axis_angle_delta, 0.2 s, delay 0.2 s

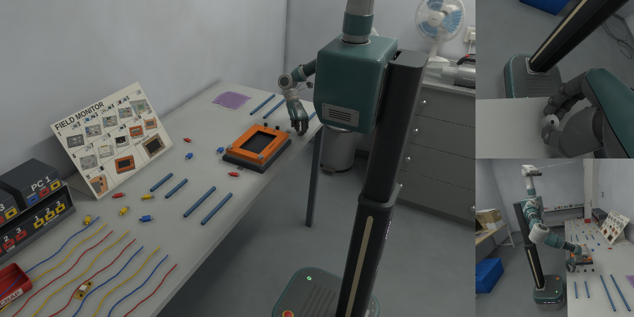R 334 -375 821, 0 0 -100, -81 59 0, 13, tips 15 33 124, 23 60 125, 6 62 126, -10 43 56, -22 42 51. Base. Camera -233 1048 1715, 44 -70 -57, -85 -52 -2

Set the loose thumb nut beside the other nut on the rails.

position: -0.1 0.1 -0.5; rotation: 0.16 -0.41 0.90 0.5; gripper: 0.0; thumb: 0.1 1.1 -0.3; index: -0.1 -0.4 -0.1; middle: 0.0 -0.7 -0.2; ring: 0.0 0.0 0.0; little: 0.0 0.0 0.0
base: 0.0 0.0 0.0
